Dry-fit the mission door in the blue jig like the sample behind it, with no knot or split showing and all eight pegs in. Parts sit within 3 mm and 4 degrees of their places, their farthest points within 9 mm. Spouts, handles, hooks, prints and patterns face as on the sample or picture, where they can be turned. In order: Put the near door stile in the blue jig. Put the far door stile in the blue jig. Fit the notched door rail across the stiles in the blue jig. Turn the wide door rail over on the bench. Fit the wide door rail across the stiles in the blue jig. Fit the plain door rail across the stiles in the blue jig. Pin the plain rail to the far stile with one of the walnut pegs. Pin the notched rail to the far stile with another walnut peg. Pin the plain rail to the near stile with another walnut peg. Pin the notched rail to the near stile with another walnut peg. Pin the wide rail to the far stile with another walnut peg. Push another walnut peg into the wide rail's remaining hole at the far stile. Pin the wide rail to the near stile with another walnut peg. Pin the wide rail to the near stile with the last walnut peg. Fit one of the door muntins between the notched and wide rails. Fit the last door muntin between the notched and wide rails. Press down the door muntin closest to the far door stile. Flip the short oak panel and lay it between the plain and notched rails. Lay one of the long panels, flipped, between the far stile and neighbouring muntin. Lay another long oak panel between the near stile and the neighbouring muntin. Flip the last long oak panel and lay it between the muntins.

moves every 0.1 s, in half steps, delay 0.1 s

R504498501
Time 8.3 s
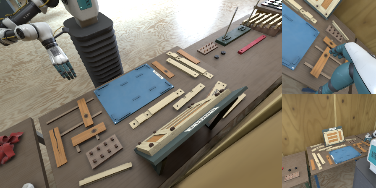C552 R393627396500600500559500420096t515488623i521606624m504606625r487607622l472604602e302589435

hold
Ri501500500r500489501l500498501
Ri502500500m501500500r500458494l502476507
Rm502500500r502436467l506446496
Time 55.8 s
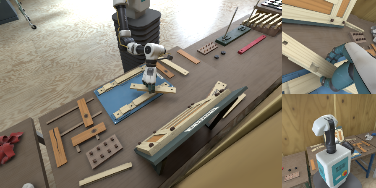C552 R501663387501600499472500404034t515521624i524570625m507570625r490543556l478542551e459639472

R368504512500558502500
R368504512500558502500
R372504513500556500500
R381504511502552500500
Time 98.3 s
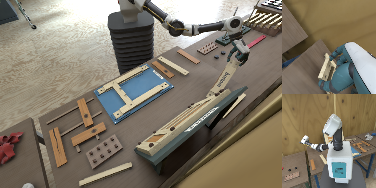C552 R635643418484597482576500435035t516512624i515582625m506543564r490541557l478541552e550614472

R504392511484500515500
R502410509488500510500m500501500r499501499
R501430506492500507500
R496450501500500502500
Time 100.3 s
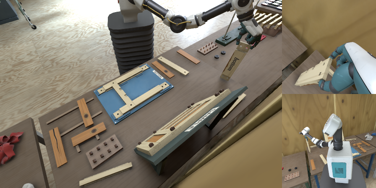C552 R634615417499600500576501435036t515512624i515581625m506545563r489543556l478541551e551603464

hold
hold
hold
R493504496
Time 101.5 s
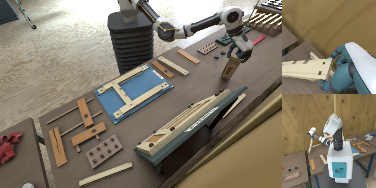C552 R616625395500600500576500435037t515512624i515581625m506545563r489543556l478541551e528606442

R435552431
R438562437
R441568440
R448578448
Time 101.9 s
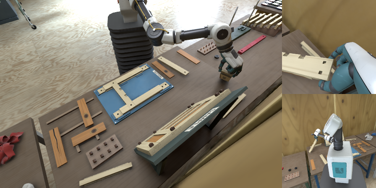C552 R604638382500600500576500435037t515512624i515581625m506545563r489543556l478541551e512601432

R453582453
R460588459
R465590464
R471590473
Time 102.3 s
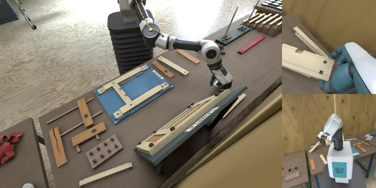C552 R597653373500600501576500435037t515512624i515581625m506545563r489543556l478541551e509602431

R476586480
R482576488
R487564493
R492550498
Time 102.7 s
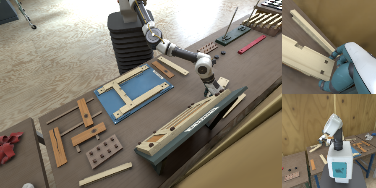C552 R593670368500600501576500435037t515512624i515581625m506545563r489543556l478541551e513610437

R496538501
R495528503
R495522503
R495512505
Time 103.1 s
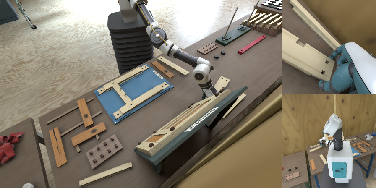C552 R593680368500600500576500435037t515512624i515581625m506545563r489543556l478541551e521613442

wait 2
Rt500508500i500493500
Rt500503500i500498500
Rt500499500i500501500
Rt500497500i500503500
Rt500495500i500505500
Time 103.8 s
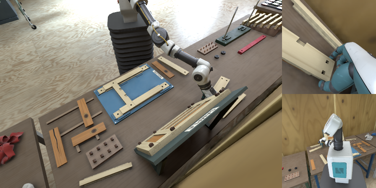C552 R593680368500600500576500435038t515511624i515583625m506545563r489543556l478541551e522613443

Rt500494500i500506500m500499505r500500503l500499504
Rt500496500i500504500m500500506r500499504l500499503
Rm500500506r500498507l501498506
R497492505m500500506r500499504l501500503
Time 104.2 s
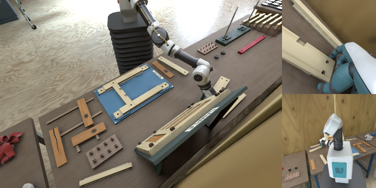C552 R593681367500600500576500435046t515505624i515588625m506545568r490542559l478540554e522613443

R495482505m500499505r500501503l500500503
R495470505m500499504r500500502l500500502
R495452503
R495442503r500500502
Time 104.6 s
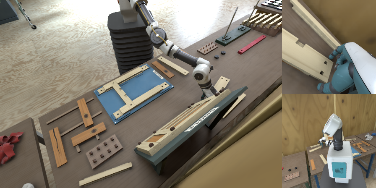C552 R592677367500600500576500435046t515505624i515588625m506544574r490541563l478540558e520613441

R495448503r500500502l501500501
R497462505l501500501
R499478506r500499501
hold
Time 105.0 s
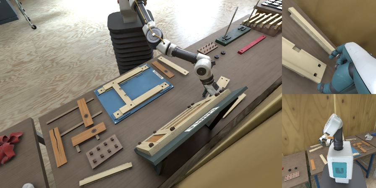C552 R592669367500600500576500435046t515505624i515588625m506544574r490541566l479539559e514610437

hold
R495496503
hold
Ri500501500m500500501
Rt500496501i502505501m499501512
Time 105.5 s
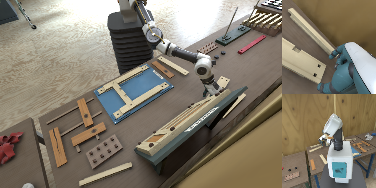C552 R592669367500600500576500435046t515505624i515588625m506544574r490541566l479539559e513610437

Rt500490500i505510501m498509532
Rt500486499i506511500m499538547
Rt500487498i506511498m501559538
Ri504508498m502546520
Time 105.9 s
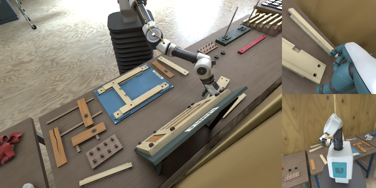C552 R592669367500600500576500435064t515496625i519598626m505552606r490541566l479539559e513610437

Rm502527503
Rm500512500
hold
R499492506t500514502i500486502m500489500
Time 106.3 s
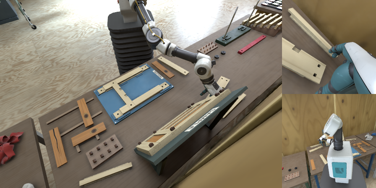C552 R592669367500600500576500435096t515488623i523606624m506602626r490541566l479539559e513610437

R502482511t500516501i500484501m500489499
R511478523m500490500
R531482546t500503500i500497500m500495500
R553492569t500503500i500499500
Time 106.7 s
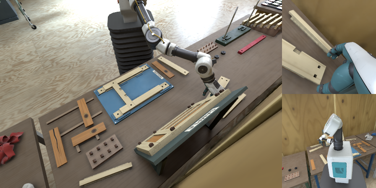C552 R594667369500600500576500435075t515503624i523591625m506594625r490541566l479539559e512609436

R571496589t500501500
R578498595t500501500
R568500584
R548506562
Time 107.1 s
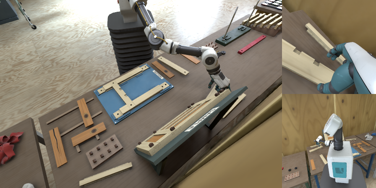C552 R606667384500600500576500435071t515504624i523590625m506590626r490541566l479539559e518616442

R521518533
R503524513
R496516501
hold
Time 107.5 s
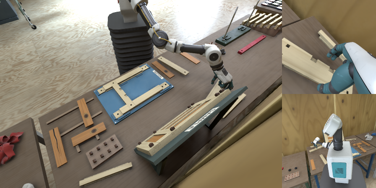C552 R613671392500600500576500435072t515503624i523590625m506590626r490541566l479539559e524620449

R498496502498500500500
R497494503
hold
hold
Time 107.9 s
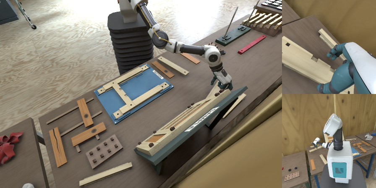C552 R613671392500600500576500435072t515503624i523590625m506590626r490541566l479539559e524620449

R498504502
R498516502
R497528503
R497532503
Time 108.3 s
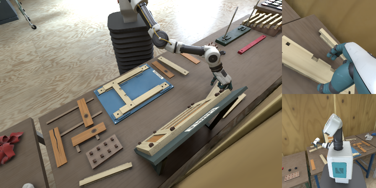C552 R613673392500600500576500435072t515503624i523590625m506590626r490541566l479539559e524620449

R497528503
R498522502
R497512503500500500500
hold
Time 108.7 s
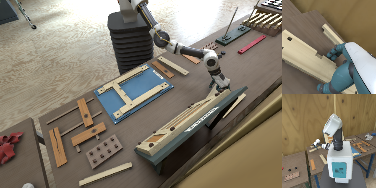C552 R612680391500600500576500435072t515503624i523590625m506590626r490541566l479539559e527622452

R497496503
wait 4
R497494503
hold
hold
hold
Rt500505500i501495500m500495500
hold
Ri500495500m500495500
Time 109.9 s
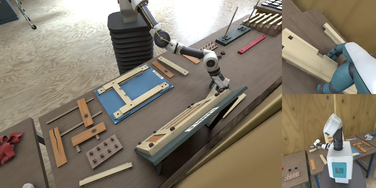C552 R613680392500600500576500435070t515504624i523589625m506589626r490541566l479539559e527622452

Rt500504500i500495500m500495500
Rt500504500i500495500m500495500
Rt500504500i500495500m500495500
Rt500499500i500499500m500495500
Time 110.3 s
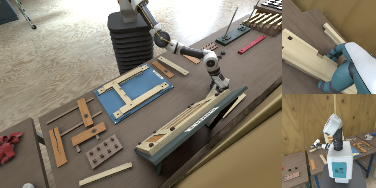C552 R613680392500600500576500435058t515510624i524582625m506582626r490541566l479539559e527622452

Rt500505500i500498500m500498499
Rt501514499i499494500m500495499r500500498l500500498
Rt501523497i499490499m500492498r500500497
R497490503m500491498l501500497
R497476503t501522497i499488499m500489498r500500497
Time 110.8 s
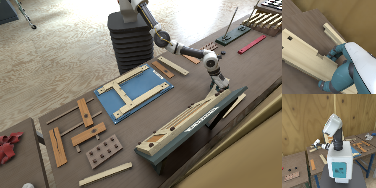C552 R613680392500600500576500435055t515511624i524581626m506581625r490541564l478539558e527622452

R497462503t501521497r500500497l501501498
R497458503l500500498
R497464503r500500497l500500498
R498476502
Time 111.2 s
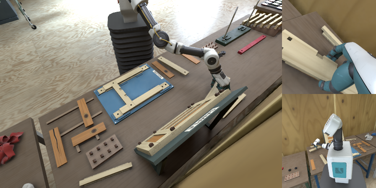C552 R613675392500600500576500435054t515512624i524580626m506581625r490540561l479540555e525621450

Rr500501497l500501498
R497494503
hold
Rr500501498l500501498
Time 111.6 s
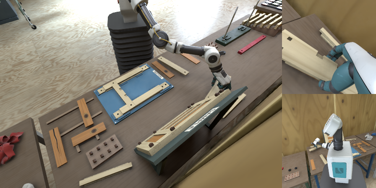C552 R613673392500600500576500435054t515512624i524580626m506581625r490541558l478541553e524620450

hold
R498486502e506490501
R498470502e505474503
R498452502e505456503
R497440503e503446503
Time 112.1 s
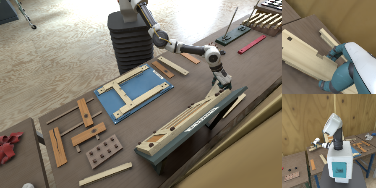C552 R613671392500600500576500435054t515512624i524580626m506581625r490542556l478542551e524619449

R495440503e505446503
R497446503e505448503
R495460503e509454506
R497478503e510466508
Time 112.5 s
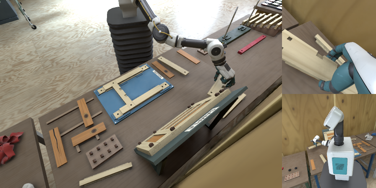C552 R613660392500600500576500435054t515512624i524580626m506581625r490542556l478542551e524609449

hold
hold
hold
hold
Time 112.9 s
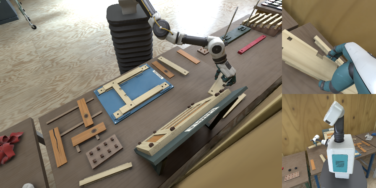C552 R613658392500600500576500435054t515512624i524580626m506581625r490542556l478542551e525605451

hold
R494494507500508500500
R489496512500516500500
R484500519500528500500
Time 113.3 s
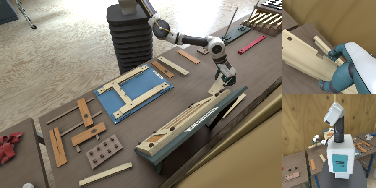C552 R612658392500600500574500433054t515512624i524580626m506581625r490542556l478542551e524606451

R480502524500540500500
R477506532500552500500
R473508537500558500500
R472506537500560500500
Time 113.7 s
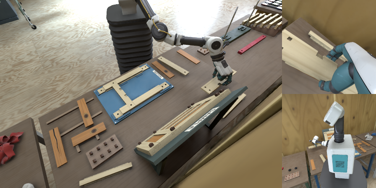C552 R609659396500600500556500417054t515512624i524580626m506581625r490542556l478542551e522610453

R471506539500562500500
R472508537500562500500
R471508539500562502500
R472508537500562502500
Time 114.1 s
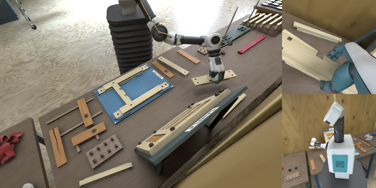C552 R603662404501600500513500401054t515512624i524580626m506581625r490542556l478542551e524615461

R471506539500560502500
R474508535500554500500
R477504530500546500500
R483502521500534500500
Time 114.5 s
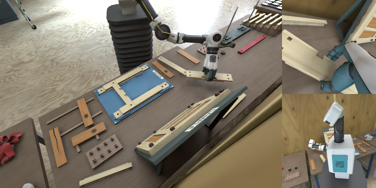C552 R598664411500600500474500403054t515512624i524580626m506581625r490542556l478542551e529616467

R487500514500522500500
R492498508500510500500
R497494503500504500500
hold
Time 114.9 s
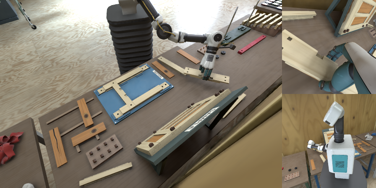C552 R596665413500600499461500408054t515512624i524580626m506581625r490542556l478542551e531616468

R498494502
hold
B500503497
B500510487
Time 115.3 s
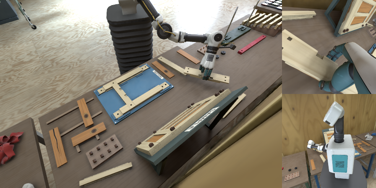C552 R596665413500600500461500408054t515512624i524580626m506581625r490542556l478542551e531616468

B499520473
B499531458
B499541446
B500549436
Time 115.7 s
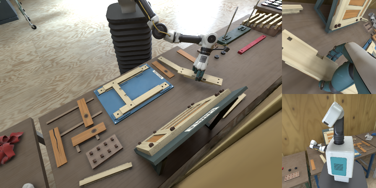C552 R582665412500600500452500412054t515512624i524580626m506581625r490542556l478542551e523616472

B500554429
B500558424
B500558422
B501555426
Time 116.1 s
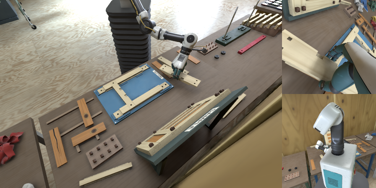C552 R549665417500600500435500424054t515512624i524580626m506581625r490542556l478542551e505616486

B501552431
B500546440
Rt502521497m499489498r500501499 B499538449
B499527463
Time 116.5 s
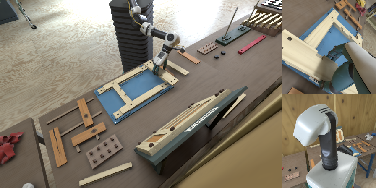C552 R518665427500600499421500439054t515512624i524580626m506580625r490542556l478542551e488616507

B499517477
hold
hold
hold
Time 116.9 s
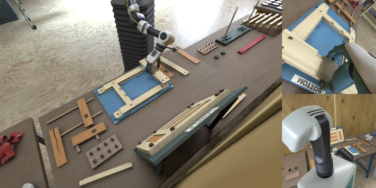C552 R512665430500600500419500442054t515511624i524580626m505580626r490543555l478542551e485615511

hold
hold
hold
hold
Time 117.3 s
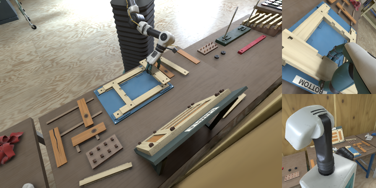C552 R512665429500600500419500442054t515511624i524580626m505580626r490543555l478542551e485616510

hold
hold
R496506499
R492516498498502498500
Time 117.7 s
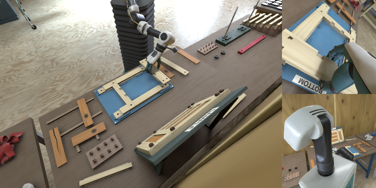C552 R512665429500600500419500442054t515511624i524580626m505580626r490543555l478542551e485616511

R494522501
R495520503
R499512504
hold
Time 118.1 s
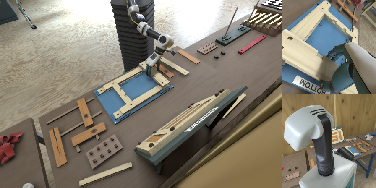C552 R512670429501600499418500443054t515511624i524580626m505580626r490543555l478542551e486616511

Rt500521497i500489498m500490498
R499496504
hold
hold
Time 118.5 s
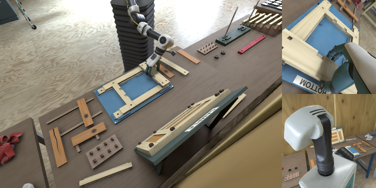C552 R512671429501600499418500443054t515511624i524580625m506580626r490543555l478542551e486616511

R500498502502500502500
R500500502
R499500504502500502500
hold
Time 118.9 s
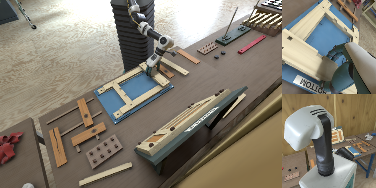C552 R512671429500600500418500443054t515511624i524580625m506580626r490543555l478542551e487616511

hold
R500494502
hold
hold
R500502502
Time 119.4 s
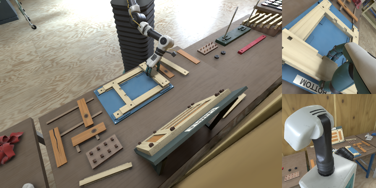C552 R512671429499600500418500443054t515511624i524580625m506580626r490543555l478542551e488616511

R500510502
R499514504
R499512504
R497508503
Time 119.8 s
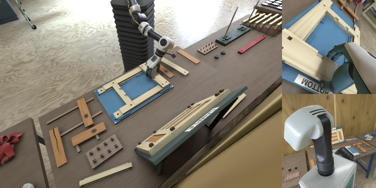C552 R512674429499600500418500443054t515511624i524580625m506580626r490543555l478542551e489615511

R497506503
hold
hold
hold
R496498507t502522497i499489499
